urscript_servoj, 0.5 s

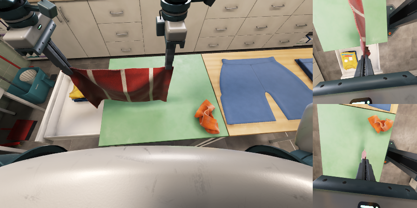R joints 114 23 -99 120 -69 80 0, 450 -44 1131, -3 -1 -100, -100 -6 3, 3. L joints 100 65 -80 132 -74 101 -17, 426 321 1131, -2 0 -100, -100 -7 2, 3. Torso joints 764. Base. Head 0 63. Camera 118 2 1468, 45 0 -89, 0 -100 0
servoj([1.9869, 0.4056, -1.7239, 2.1023, -1.2063, 1.4009, -0.0023]) # right
rq_move(250) # right
servoj([1.7398, 1.1340, -1.4037, 2.2981, -1.2849, 1.7645, -0.3029]) # left
rq_move(248) # left
set_torso([0.764])
set_base([0.000, 0.000, 0.0000])
set_head([-0.0007, 1.1012])

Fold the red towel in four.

servoj([1.8991, 0.3891, -1.7581, 1.9593, -1.2262, 1.4172, -0.1300]) # right
rq_move(249) # right
servoj([1.6606, 1.0786, -1.4428, 2.1546, -1.3481, 1.7529, -0.3996]) # left
rq_move(247) # left
set_base([0.000, 0.000, 0.0001])
